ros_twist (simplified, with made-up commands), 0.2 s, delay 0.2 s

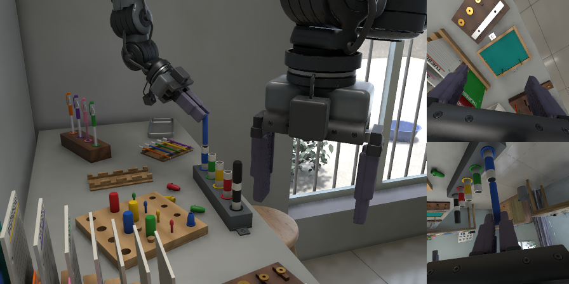R 26 -364 172, 1 79 -61, -100 1 0, 12. L 463 -13 239, 0 0 -100, 0 100 0, 94. Base. Camera 860 63 442, -85 -40 -34, -43 90 1

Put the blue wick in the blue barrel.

right_twist: {linear: {x: 0.001, y: 0.000, z: -0.047}, angular: {x: 0.00, y: 0.00, z: 0.00}}
right_gripper: {position: 0.008}
left_twist: {linear: {x: 0.000, y: 0.000, z: 0.000}, angular: {x: 0.00, y: 0.00, z: 0.00}}
left_gripper: {position: 0.094}
cmd_vel: {linear: {x: 0.000, y: 0.000}, angular: {z: 0.00}}
